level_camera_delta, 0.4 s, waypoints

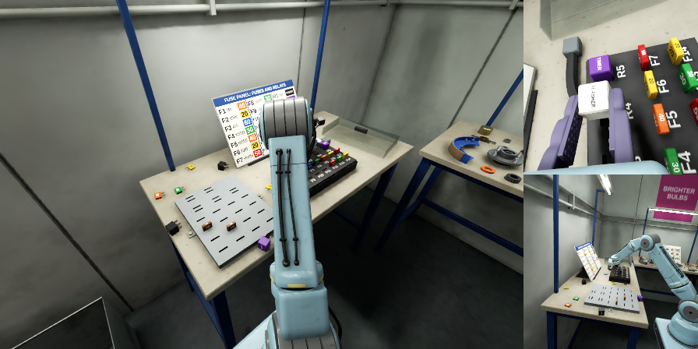R 227 468 788, 71 44 56, 62 -1 -78, 26. Base. Head -38 38. Camera 562, 0 62 78, 100 0 0

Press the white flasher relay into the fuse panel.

R499517499500500500474 B500500501 E501500
